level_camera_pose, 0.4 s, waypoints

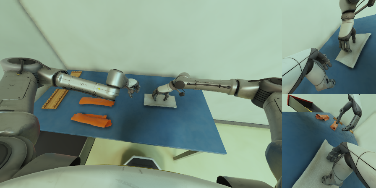R 148 591 436, -1 100 0, -99 -1 12, 55, tips 13 15 134, 25 86 135, 7 86 135, -11 87 132. L -48 499 418, -1 100 -1, -52 -1 -85, 39, tips 14 -23 134, 25 -79 135, 6 -78 135, -12 -79 131. Base. Head 6 50. Camera 740, 0 77 64, 100 0 0
R537648359499600500401499512055t500500500i500500500m500500500r500500500 L488625354499600499448499415039t500500500i500500500m500500500r500500500 B500500500 E500500

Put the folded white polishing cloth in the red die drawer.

R536648359499600500401499512022t503530493i499483498m500491498r500494500 L488625355499600499448498415040
